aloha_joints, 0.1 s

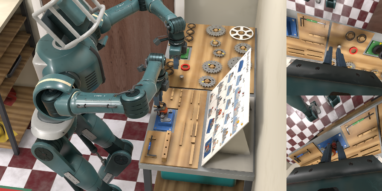R joints 103 12 -100 103 -80 80 106, 376 21 85, 0 0 -100, 29 96 0, 19. L joints 93 55 -85 111 -86 96 -124, 426 233 112, -1 0 -100, 1 100 0, 13. Torso joints 362. Base. Camera 630 -1411 1428, -16 73 -67, 98 17 -5
[1.619, 0.952, -1.490, 1.932, -1.496, 1.677, -2.166, 0.12, 1.794, 0.211, -1.749, 1.800, -1.389, 1.396, 1.844, 0.17, 0.362, 0.000, 0.000, 0.000]

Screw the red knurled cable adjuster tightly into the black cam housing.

[1.616, 0.953, -1.491, 1.933, -1.498, 1.675, -2.166, 0.12, 1.775, 0.214, -1.734, 1.801, -1.404, 1.410, 1.376, 0.17, 0.363, 0.000, 0.000, 0.000]
